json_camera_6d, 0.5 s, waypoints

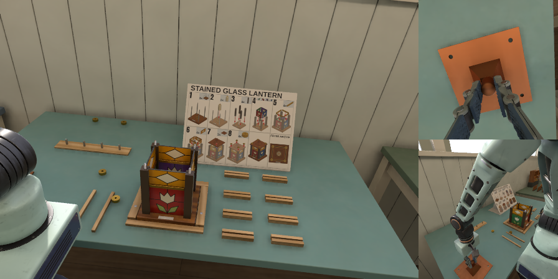R -673 94 891, -8 85 52, -100 -6 -5, 23. Base. Camera 657, 8 -85 -51
{"arm": {"position": [-0.673, 0.094, 0.891], "rotation": [0.011, 0.523, -0.852, -0.997, -0.059, -0.049], "gripper": 0.023}, "base": [0.000, 0.000, 0.000]}

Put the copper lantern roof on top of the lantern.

{"arm": {"position": [-0.510, 0.007, 0.852], "rotation": [-0.016, 0.519, -0.855, -0.996, -0.082, -0.032], "gripper": 0.000}, "base": [0.000, 0.000, 0.000]}
